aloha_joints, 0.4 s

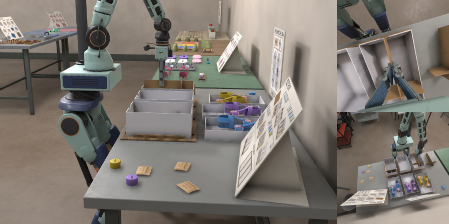R joints -15 14 13 138 -7 28 34, 305 145 112, -1 0 -100, 0 100 0, 1. Torso joints 376. Base. Camera 488 -1725 524, -8 95 -29, 100 8 0
[-0.262, 0.252, 0.236, 2.412, -0.114, 0.497, 0.591, 0.01, 0.376, 0.000, 0.000, 0.000]

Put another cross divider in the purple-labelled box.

[-0.324, 0.412, 0.168, 2.429, -0.194, 0.317, 0.663, 0.00, 0.376, 0.000, 0.000, 0.000]
